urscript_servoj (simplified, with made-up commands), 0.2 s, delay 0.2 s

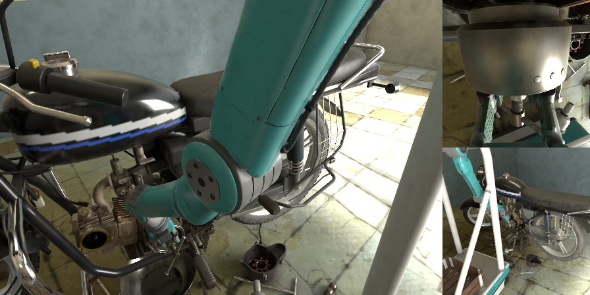R joints -2 17 40 -21 -50 27, 820 -43 378, 16 -27 -95, -23 -95 23, 29. Camera 257 211 1039, 65 -57 -49, -68 -73 -5
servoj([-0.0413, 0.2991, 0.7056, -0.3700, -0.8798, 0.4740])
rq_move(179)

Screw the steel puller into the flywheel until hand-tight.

servoj([0.2079, 0.2439, 0.7762, 0.3819, -0.8121, -0.1666])
rq_move(253)
